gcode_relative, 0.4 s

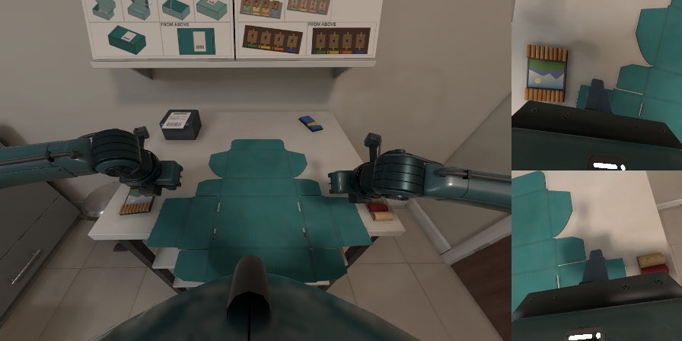R 438 -231 52, 61 -1 -79, 0 -100 2, 0. L 446 214 52, 45 0 -90, 0 -100 0, 0. Base. Head -1 44. Camera 111 -2 430, 71 -2 -70, -2 -100 0

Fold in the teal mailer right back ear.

T2 G91 G1 X0.0 Y0.0 Z0.0 A0.0 B0.0 C0.0 S1.1
M100 (base) -27.3 -2.4 -0.2
